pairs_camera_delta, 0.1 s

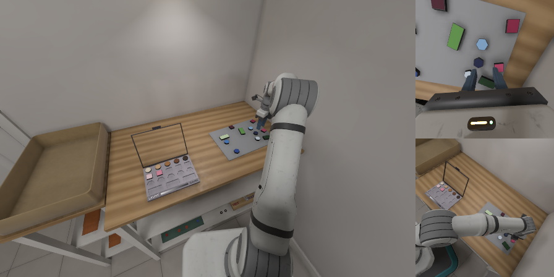R 312 -74 870, -1 72 69, 73 -47 50, 36. Base. Camera 1408, 0 -73 -69

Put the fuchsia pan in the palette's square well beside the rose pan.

position x=+30 y=-1 z=+20 rotation rx=+0.2 ry=-0.4 rz=-0.5 | base forward=+0 left=+0 turn_left=+0.0
